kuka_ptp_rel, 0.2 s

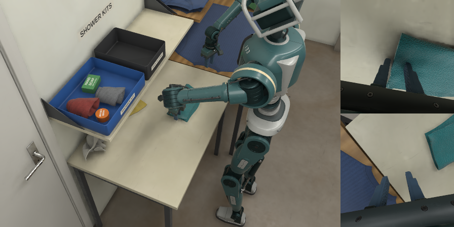R joints 90 56 -124 112 -103 58 -101, 378 -262 903, -1 2 -100, 33 94 2, 34. L joints 76 20 -124 85 -101 46 -108, 420 87 797, 0 -9 -100, 1 -100 9, 29. Torso joints 505. Base. Camera -87 1227 2255, 28 -59 -76, -91 -42 -1

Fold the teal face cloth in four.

L: PTP_REL {A1 -0.07, A2 -0.08, A3 0.18, A4 -0.26, A5 0.43, A6 0.05, A7 -0.42}
L: GRIP(26.9)
